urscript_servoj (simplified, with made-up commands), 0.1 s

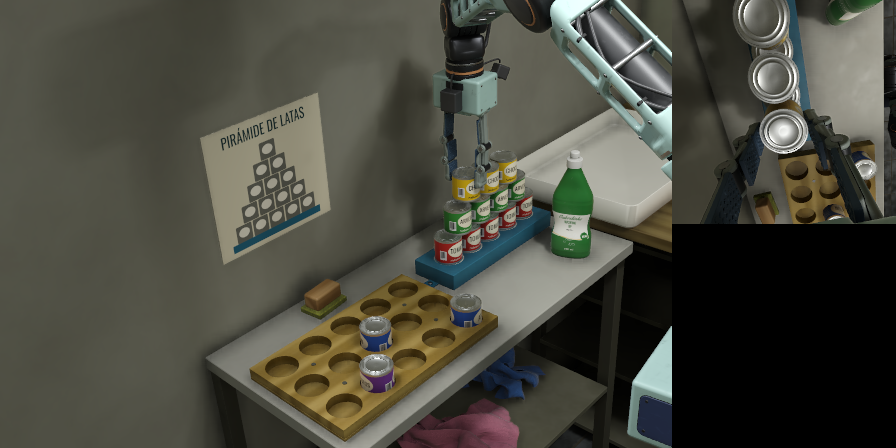R joints 4 47 -38 76 30 66 49, 562 -264 186, 1 0 -100, -100 6 -1, 49. Torso joints 329. Camera -126 871 795, 59 -66 -47, -78 -62 -9
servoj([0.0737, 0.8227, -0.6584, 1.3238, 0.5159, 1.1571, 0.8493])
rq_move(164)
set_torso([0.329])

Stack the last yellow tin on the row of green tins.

servoj([0.0759, 0.8324, -0.6524, 1.3303, 0.5194, 1.1412, 0.8413])
rq_move(179)
